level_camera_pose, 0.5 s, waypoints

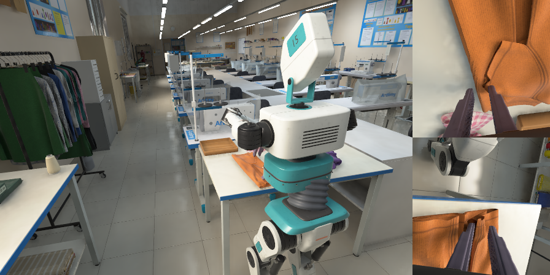R 309 709 1100, -59 80 -11, -78 -60 -15, 25. L 320 705 1406, -9 88 47, -98 1 -20, 27. Base. Camera 743, -2 37 93, 100 5 0
R577677525441580489422440485025 L580676601491588547402501480027 B500500500

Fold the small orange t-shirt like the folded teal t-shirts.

R587667531464593493409463482029 L579665598495588547402505480030
